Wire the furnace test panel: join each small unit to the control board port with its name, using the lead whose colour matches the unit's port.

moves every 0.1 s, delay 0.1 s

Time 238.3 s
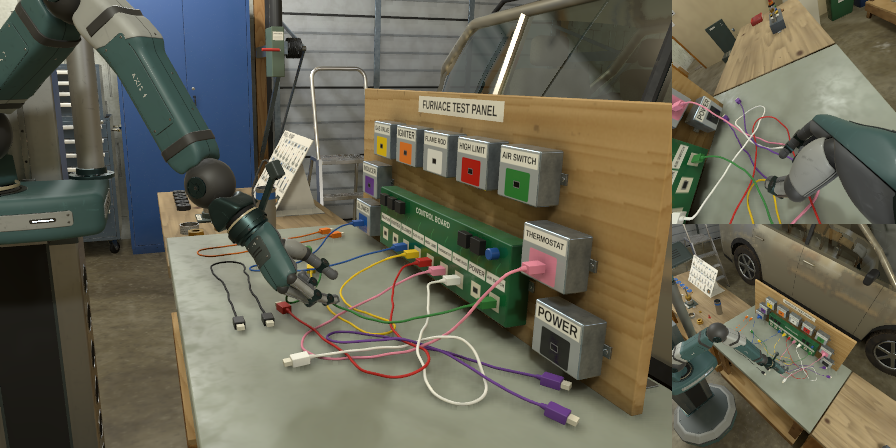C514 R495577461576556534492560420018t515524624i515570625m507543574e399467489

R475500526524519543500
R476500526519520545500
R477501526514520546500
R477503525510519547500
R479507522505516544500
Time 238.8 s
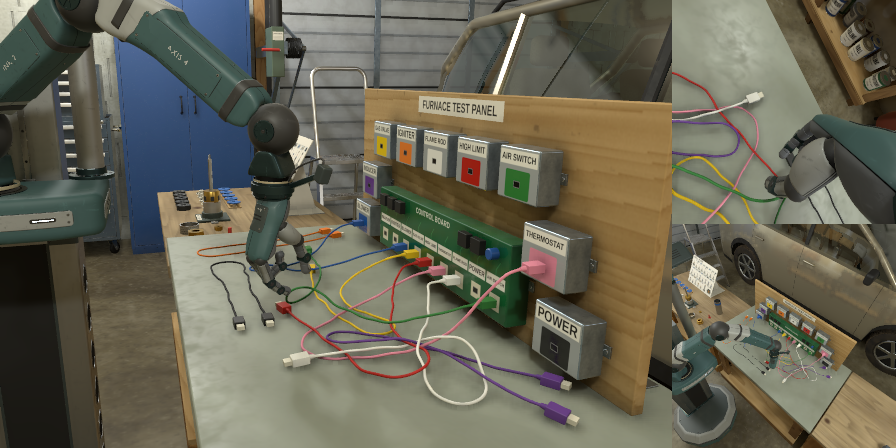C514 R481579474533586539423548458018t515524624i515570625m507543574e411480491

R482510518502512538500
R486510512500508527500
R490508506499505516500
R494505502500502508500
R497503501500501504500
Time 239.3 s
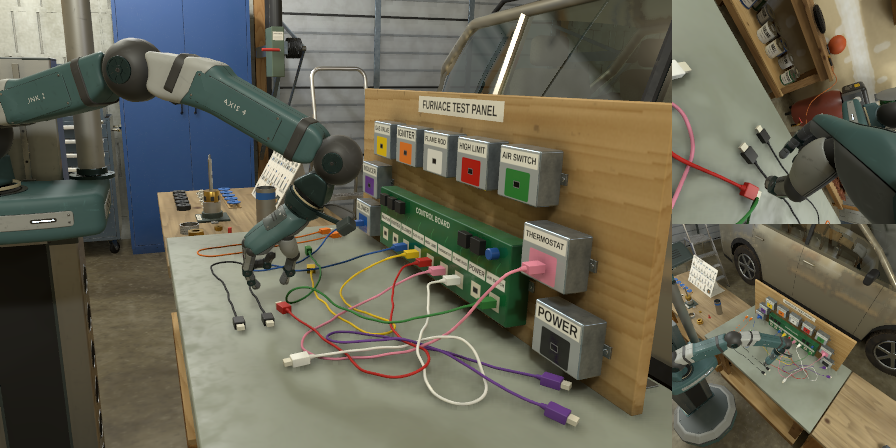C514 R472583481494592538403504475018t515524624i515570625m507543574e421501491

hold
R500501500500500501500
hold
hold
hold
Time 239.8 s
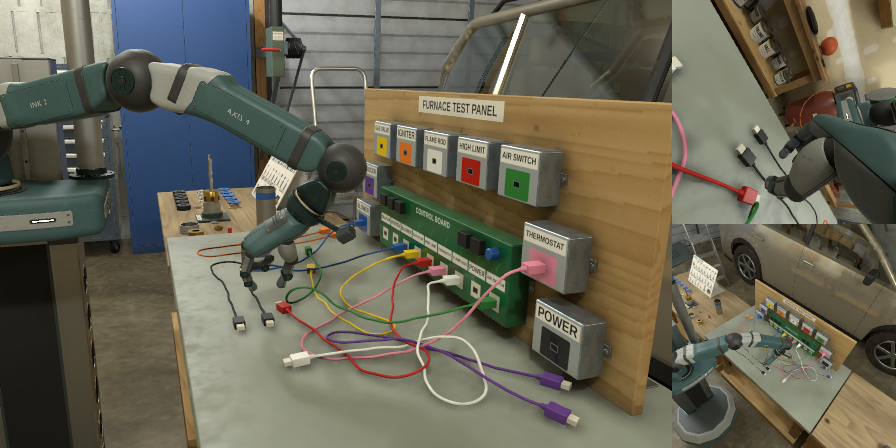C514 R471584481492592538403502475018t515524624i515570625m507543574e421503491

R500504498500501500500
R500510495
R500518492500501500500
R500522492500502500500
R501520494
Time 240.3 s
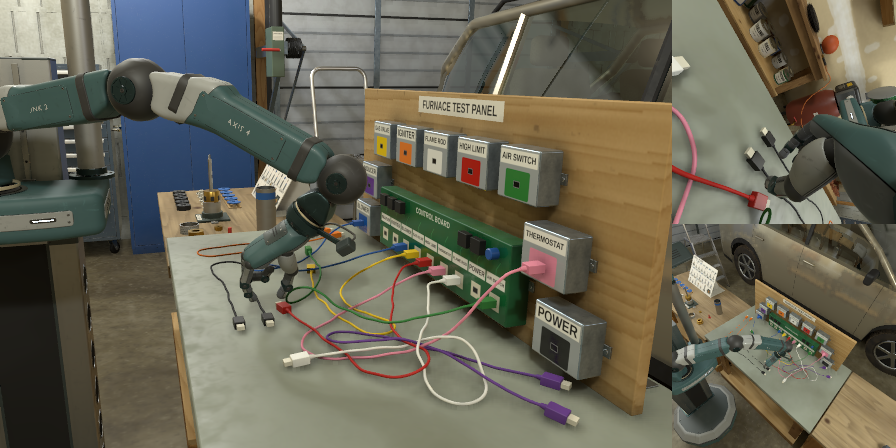C514 R471591479492592538403501477018t515524624i515570625m507543574e422508490

R501516497
R500511499
R499507500
hold
R500501500
